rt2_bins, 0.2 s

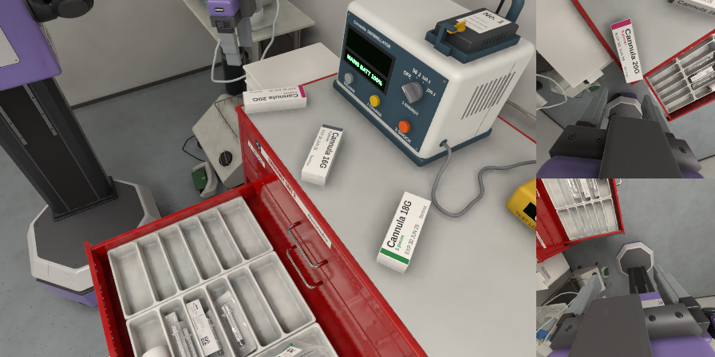R 419 63 1186, 0 0 -100, 0 -100 0, 94. L 394 523 1023, 5 9 -99, 70 -71 -3, 61. Camera 1047 257 1436, -58 29 -76, 46 89 -2

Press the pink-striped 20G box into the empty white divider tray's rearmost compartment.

0 128 128 128 128 128 128 0 139 135 110 132 123 164 90
